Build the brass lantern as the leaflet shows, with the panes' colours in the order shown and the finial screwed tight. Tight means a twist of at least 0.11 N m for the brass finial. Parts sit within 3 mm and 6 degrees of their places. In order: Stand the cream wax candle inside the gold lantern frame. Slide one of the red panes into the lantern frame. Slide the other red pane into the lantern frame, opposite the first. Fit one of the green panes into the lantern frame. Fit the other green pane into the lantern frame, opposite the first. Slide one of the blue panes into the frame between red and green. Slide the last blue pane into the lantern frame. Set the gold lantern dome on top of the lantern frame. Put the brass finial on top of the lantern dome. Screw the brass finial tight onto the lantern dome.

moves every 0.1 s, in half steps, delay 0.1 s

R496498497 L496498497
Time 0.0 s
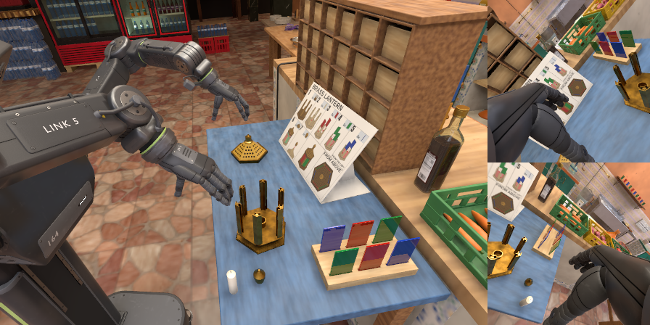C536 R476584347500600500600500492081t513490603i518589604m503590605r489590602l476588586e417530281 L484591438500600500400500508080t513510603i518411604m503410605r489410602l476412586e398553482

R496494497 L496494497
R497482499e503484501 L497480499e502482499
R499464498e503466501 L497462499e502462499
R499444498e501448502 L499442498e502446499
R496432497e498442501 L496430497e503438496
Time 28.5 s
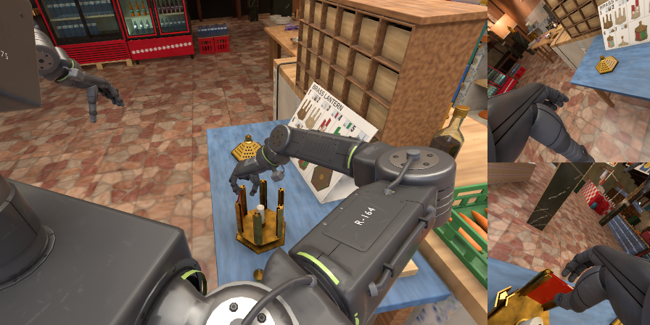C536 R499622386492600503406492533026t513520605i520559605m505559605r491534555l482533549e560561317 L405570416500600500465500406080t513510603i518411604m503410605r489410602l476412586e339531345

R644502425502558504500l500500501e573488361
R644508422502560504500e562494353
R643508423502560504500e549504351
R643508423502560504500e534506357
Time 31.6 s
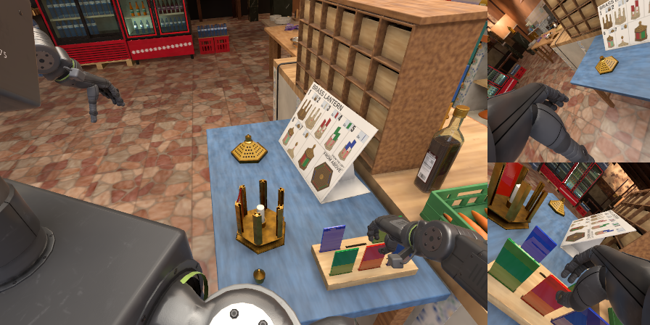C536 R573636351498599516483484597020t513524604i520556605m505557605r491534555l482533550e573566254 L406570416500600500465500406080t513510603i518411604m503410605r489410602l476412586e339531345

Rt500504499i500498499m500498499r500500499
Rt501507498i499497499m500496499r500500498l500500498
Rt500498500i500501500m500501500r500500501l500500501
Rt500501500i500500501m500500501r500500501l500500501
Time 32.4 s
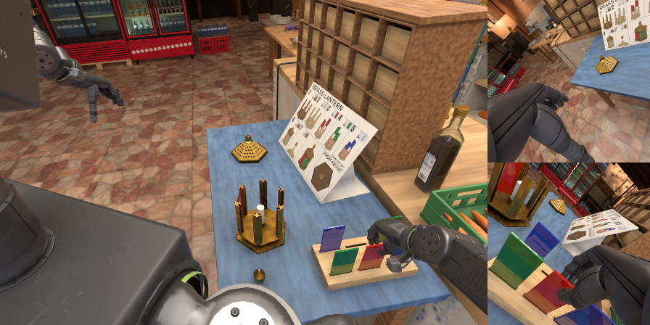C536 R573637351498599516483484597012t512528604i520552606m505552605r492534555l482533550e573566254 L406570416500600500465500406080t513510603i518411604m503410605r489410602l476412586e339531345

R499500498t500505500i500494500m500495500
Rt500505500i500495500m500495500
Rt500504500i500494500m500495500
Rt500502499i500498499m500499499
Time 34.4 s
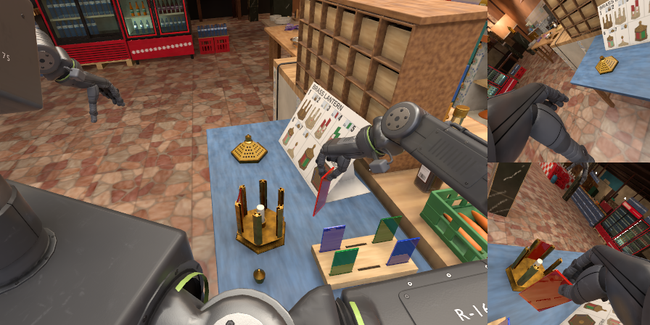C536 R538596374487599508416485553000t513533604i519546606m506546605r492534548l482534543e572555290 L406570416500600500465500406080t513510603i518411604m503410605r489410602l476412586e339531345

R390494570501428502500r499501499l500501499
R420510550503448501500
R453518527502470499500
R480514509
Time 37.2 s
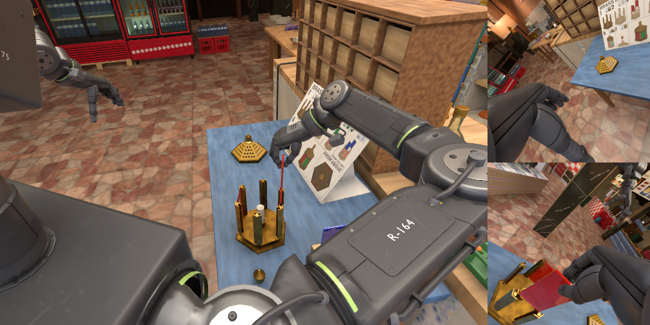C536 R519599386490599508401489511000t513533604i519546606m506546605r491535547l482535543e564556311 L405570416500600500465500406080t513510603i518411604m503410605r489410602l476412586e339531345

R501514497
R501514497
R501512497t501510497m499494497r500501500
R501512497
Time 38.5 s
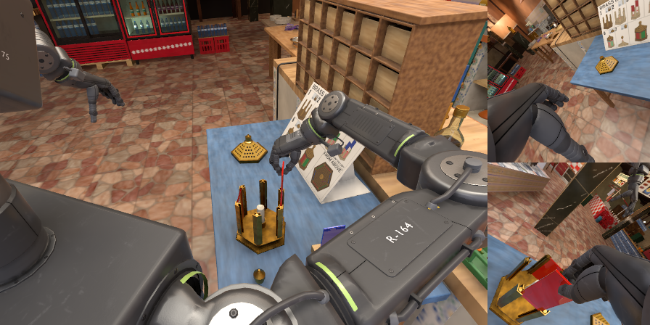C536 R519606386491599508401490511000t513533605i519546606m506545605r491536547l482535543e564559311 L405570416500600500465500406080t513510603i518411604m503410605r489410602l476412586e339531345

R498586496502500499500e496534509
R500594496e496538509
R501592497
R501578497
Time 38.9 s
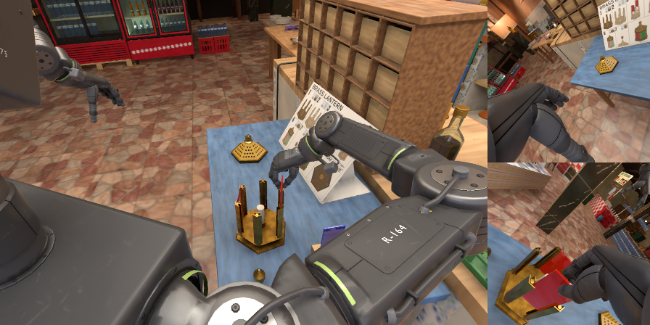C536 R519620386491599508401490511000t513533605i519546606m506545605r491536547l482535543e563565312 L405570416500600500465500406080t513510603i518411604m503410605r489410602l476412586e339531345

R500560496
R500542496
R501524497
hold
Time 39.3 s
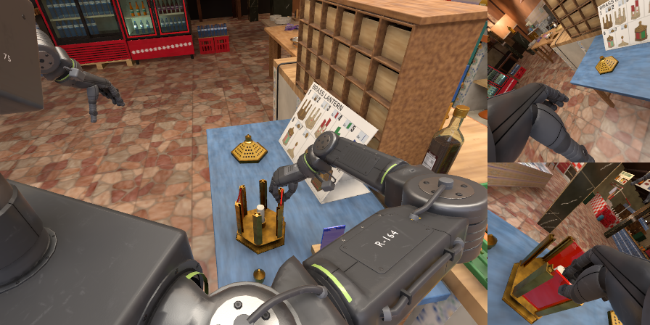C536 R519630386491599508401490511000t513533605i519546606m506545604r491536547l482535543e563569313 L405570416500600500465500406080t513510603i518411604m503410605r489410602l476412586e339531345

R499502498
hold
hold
Rt500505498i500497499m499497499
R501496497t501500500i500499500m500499500
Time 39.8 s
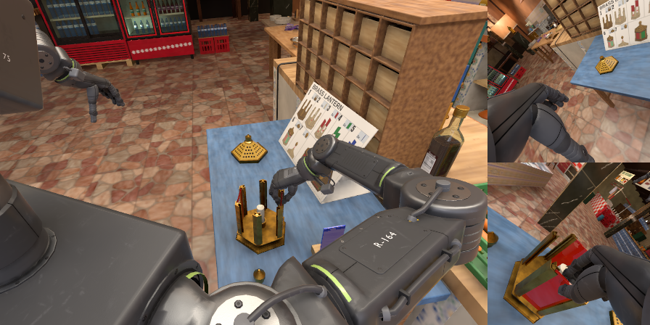C536 R519631386491599509401490511000t513533605i519546606m506545605r491536547l482535543e563569313 L405570416500600500465500406080t513510603i518411604m503410605r489410602l476412586e339531345

Rt500499500i500501500m500501500
Rt500499500i500502500m500502500
Rt500498500i500503500m500503500
Rt500498500i499503500m500503500
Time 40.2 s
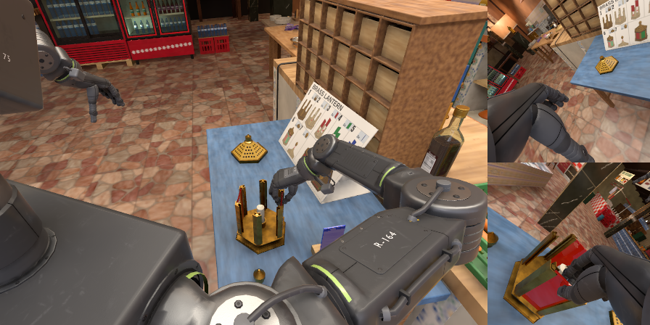C536 R519631386491599509401490511004t513531605i520547606m505547605r491536547l482535543e563569313 L405570416500600500465500406080t513510603i518411604m503410605r489410602l476412586e339531345

Rt500495500i500506500m500505500r500500501l500499503
Rr500498505
Rm500503500r500499504l500498505
R499496498i500500499l500500503
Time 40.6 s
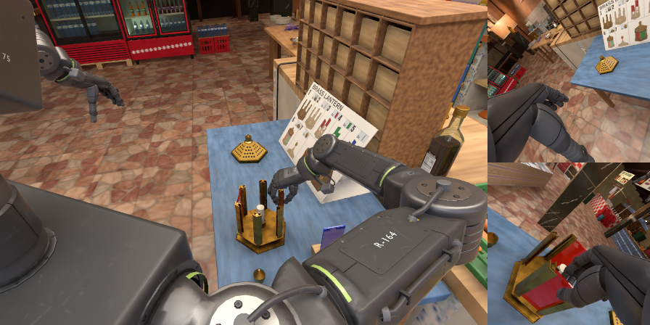C536 R519631386491599509401490511014t513526605i520553606m505552605r492534550l482534545e563569313 L405570416500600500465500406080t513510603i518411604m503410605r489410602l476412586e339531345

R501474497t500494500i500505500m500506501r500500502l500500502
R505450497500504500500i500505500l501500501
R543442486498522501500m500505500r500500502l500500501e522466465
R587450476497546504500r500500502l500500501
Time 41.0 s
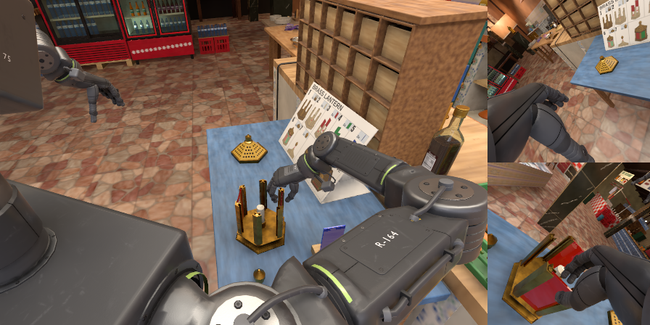C536 R520626386491599509401490513024t513521605i520558606m505557606r492534553l482533548e564566311 L405570416500600500465500406080t513510603i518411604m503410605r489410602l476412586e339531345

R630472467497568504500l500500501
R654492461498580505500
R666504458498586505500r500500501e539498391
R668510457499588507500l501500501e530498395
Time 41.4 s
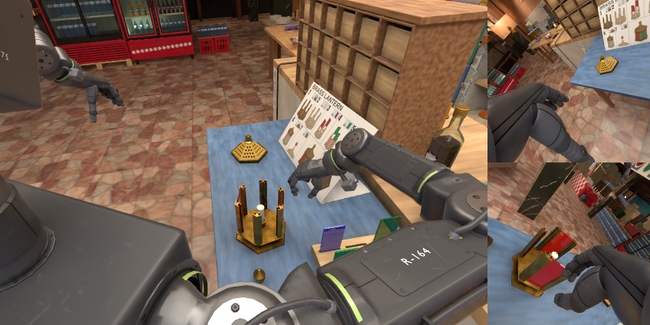C536 R540622382493599510413488547026t512520605i520558606m505559605r492534554l482533549e572564294 L405570416500600500465500406080t513510603i518411604m503410605r489410602l476412586e339531345

R668512457499588507500e521498407
R666512458499588507500e514500415
R665512457500588504500l500499500e510502429
R657512459500584504500e505500443
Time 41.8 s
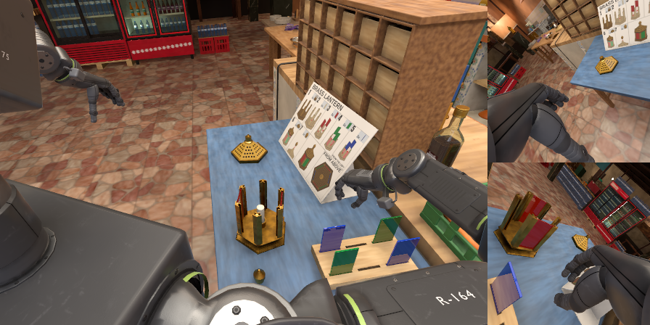C536 R567624375494599513447486583026t512520605i520558606m505559605r492534555l482533550e574564279 L405570416500600500465500406080t513510603i518411604m503410605r489410602l476412586e339531345

R625522467502566504500
R585532477503546501500
R546530489502524499500
R520520494
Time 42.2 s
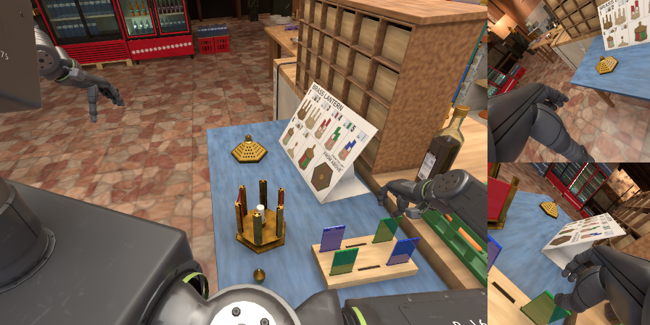C536 R587628370496599515480484597026t513520605i520558606m505559605r492534555l482532550e575565274 L406570416500600500465500406080t513510603i518411604m503410605r489410602l476412586e339531345

hold
hold
hold
hold
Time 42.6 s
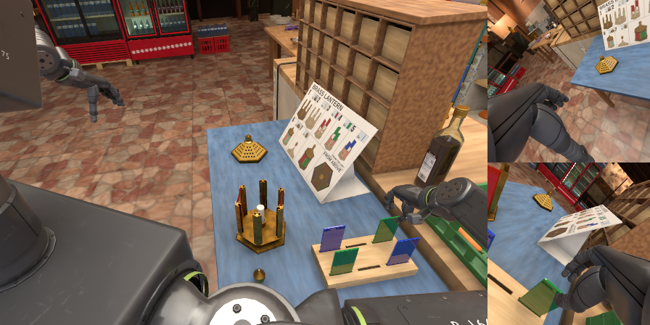C536 R589630370498599516482484597026t512520605i520558606m505559605r492534555l482532550e575566274 L406570416500600500465500406080t513510603i518411604m503410605r489410602l476412586e339531345

hold
R498498501
R496498502
hold
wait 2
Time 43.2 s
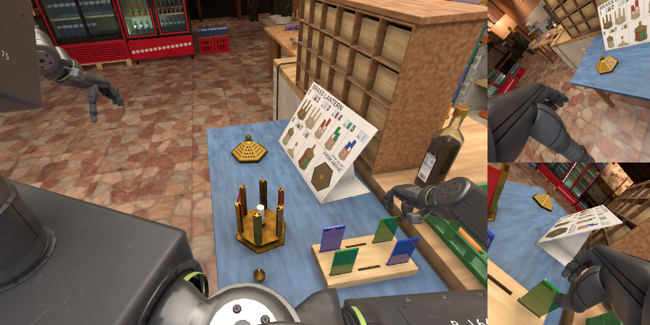C536 R589630371498599516482484597026t512520605i520558606m505559605r492534555l482532550e575566275 L406570416500600500465500406080t513510603i518411604m503410605r489410602l476412586e339531345

R499514498t500503500i500497500m500498500
R500528500i500498500m500499500
R500540500t501508498i500496499m500497499r500500499l500501499
R500538500t500501500i500499500m500499500r500499500l500501500
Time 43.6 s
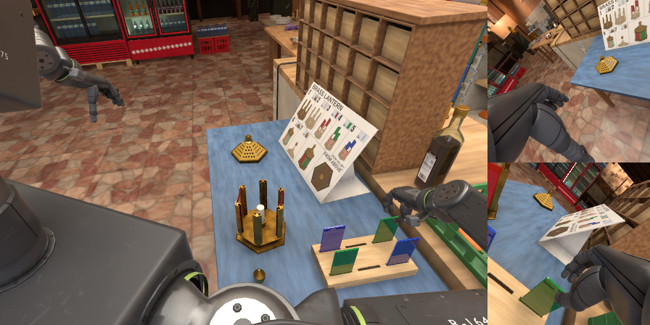C536 R589633371497599515482484597020t513524604i520556605m505557605r492534555l482533550e575567276 L405570416500600500465500406080t513510603i518411604m503410605r489410602l476412586e339531345

R500528500500500500500t500504499i500497500m500498500
Rt499498500i501500500r500500501l500500501
Rt500502500i500498500
Rt500498500i500501500m500499500
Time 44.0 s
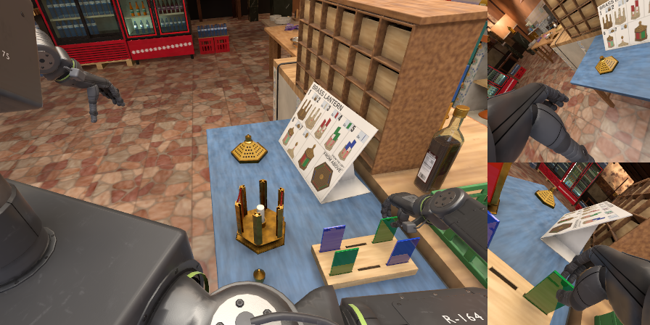C536 R589637371497599515482484597017t513525604i520554605m505555605r492534556l482533550e574569277 L406570416500600500465500406080t513510603i518411604m503410605r489410602l476412586e339531345

hold
Rt500498500
Rt500503500i500495500m500496500
R499500498i500495500
Ri500495500m500495500
Rt500503500i500495500m500495500
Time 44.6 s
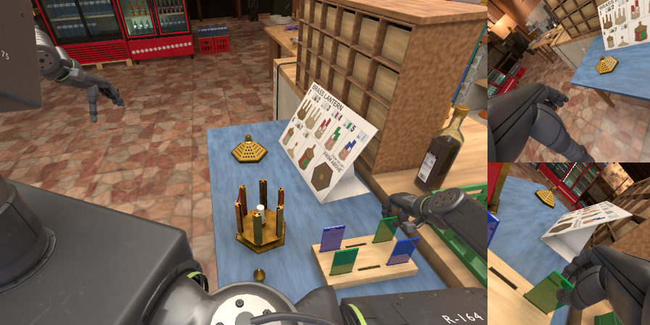C536 R589637371497599515482484597010t513527604i520550605m505551605r492534556l482533550e574569277 L406570416500600500465500406080t513510603i518411604m503410605r489410602l476412586e339531345

Ri500495500m500495500
Rt500503501i500494500m500495500
Rt500503500i500495499m500495500
Rt500504500m500496500
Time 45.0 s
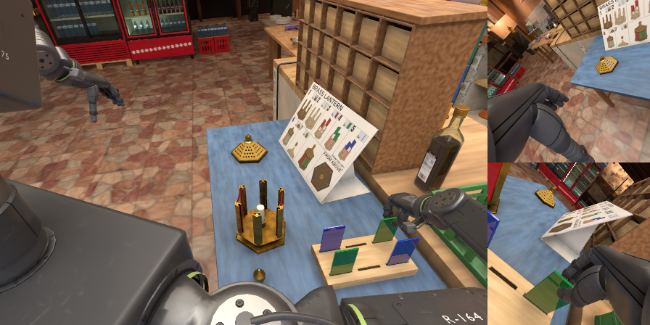C536 R589637371497599515482484597002t513530605i520544606m505545605r492534556l482533550e574569277 L406570416500600500465500406080t513510603i518411604m503410605r489410602l476412586e339531345

R499486498t500503499m500499499
R499464498t501508497i499496499m500498498r500500498l501500498
R489430501500504500500t501512495i498494498m499496497
R476398506500508500500t501512496r500500497l501500498e502456478 Le501500502
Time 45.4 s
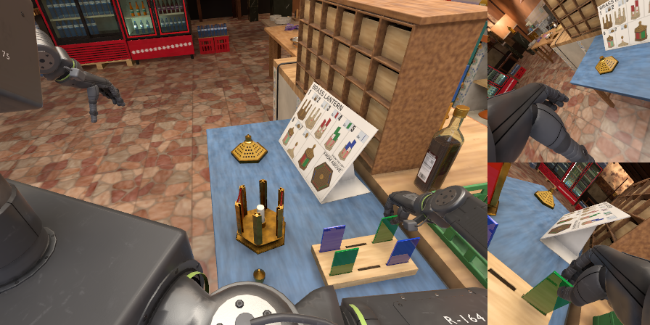C536 R589633371497599515483484597000t513531604i520544606m505544605r492534554l482533549e575567276 L406570416500600500465500406080t513510603i518411604m503410605r489410602l476412586e339531345

R444388519500516500500i498493497m499495497l500500498e499448482
R411400532500528500500m500495498r500500498
R381422544500536500500r500500498l500500498
R362436552501542502500r500500498e497466536
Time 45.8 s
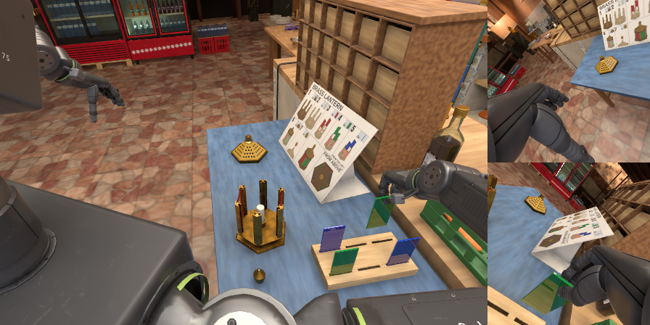C536 R577617375500599515495485599000t512531604i520543605m505544605r492534552l482533547e575559274 L406570415500600500465500406080t513510603i518411604m503410605r489410602l476412586e339531345

R357444554503544501500e494474560
R356446557503546501500t502512496i498495498r500500498l500501498e489472581
R358446556503548501500e478466607
R358446556503548501500e468460622
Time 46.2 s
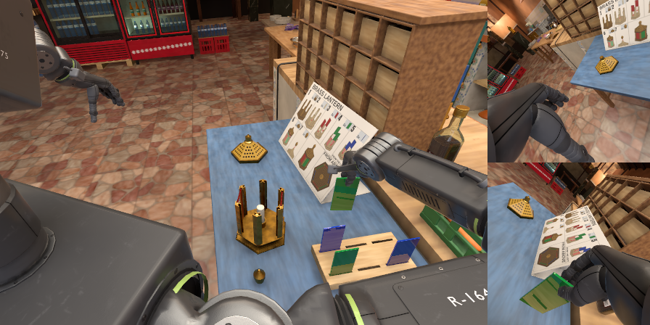C536 R554608384503599514520485597000t512531604i520543605m506544605r492534549l482534545e573554285 L406570416500600500465500406080t513510603i518411604m503410605r489410602l476412586e339531345

R355448555503546501500r500501498l500501498e454456634
R355448555502546499500e433444645
R357450554502544499500e410430649
R360450552502544499500e385412641
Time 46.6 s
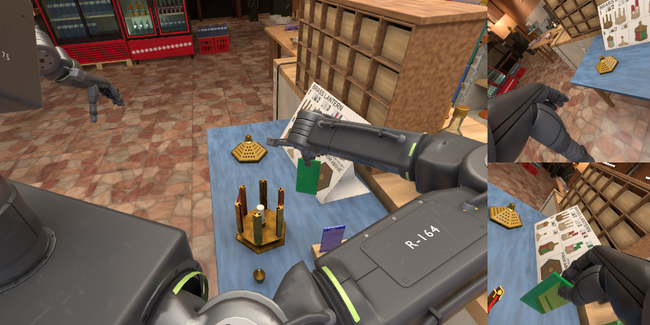C536 R531600394507599514544485588000t512531604i520543605m506544605r492535548l482535543e564545307 L405570416500600500465500406080t513510603i518411604m503410605r489410602l476412586e339531345

R381464544502538499500m499495497r500501499e379412617
R411486532502528499500e396432585
R448504517500518500500e428460552
R478508505e461480525
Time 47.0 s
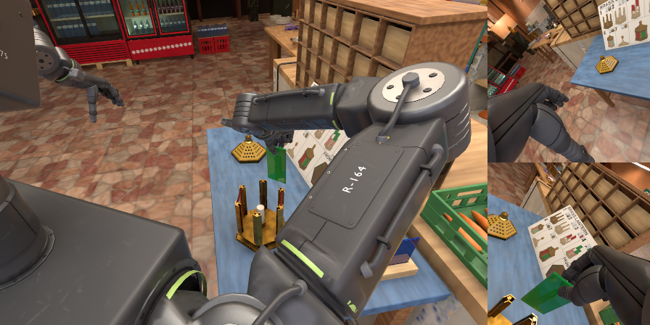C536 R514597400510599512559484579000t512531604i520543605m505544605r492535547l482535543e547533323 L405570416500600500465500406080t513510603i518411604m503410605r489410602l476412586e339531345

Re483494511
R501500497
hold
hold
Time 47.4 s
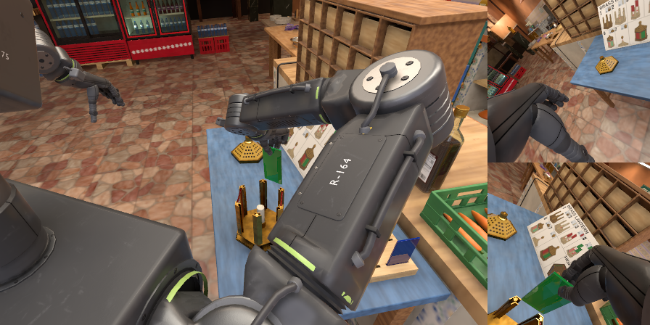C536 R513597400510599512561484578000t512531604i520543605m505544605r492535547l482535543e545532324 L405570416500600500465500406080t513510603i518411604m503410605r489410602l476412586e339531345

hold
hold
hold
hold
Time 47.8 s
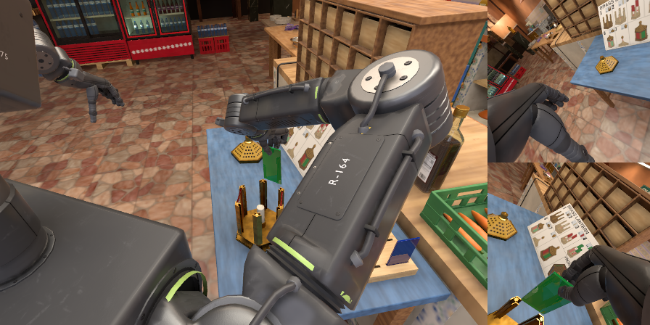C536 R513597401510599512561484578000t512531604i520543605m505544605r492535547l482535543e545532324 L405570416500600500465500406080t513510603i518411604m503410605r489410602l476412586e339531345

hold
R502498495
R503498494
hold
hold
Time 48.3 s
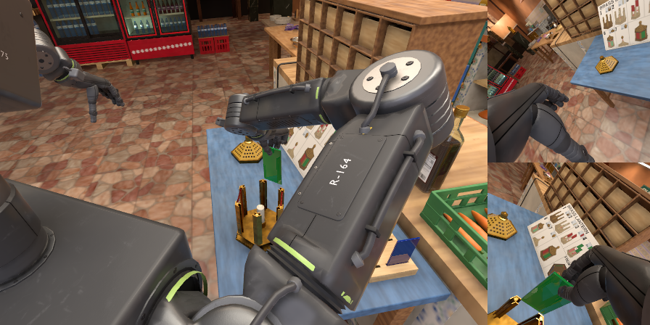C536 R513597400510599512561484578000t512531604i520543605m505544605r492535547l482535543e545532324 L405570416500600500465500406080t513510603i518411604m503410605r489410602l476412586e339531345

hold
hold
R504500498500502500500
R504502500499506503500e493496504
R504502500497510506500e489492506
